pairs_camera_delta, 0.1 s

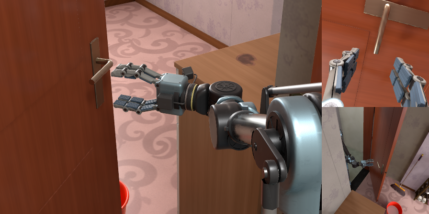R -92 -49 1204, -94 -15 29, 2 86 51, 72. Camera 1655, -2 -86 -51

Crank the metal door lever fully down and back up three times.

position x=-7 y=-6 z=+9 rotation rx=+0.0 ry=+0.1 rz=-0.1 grip=-22
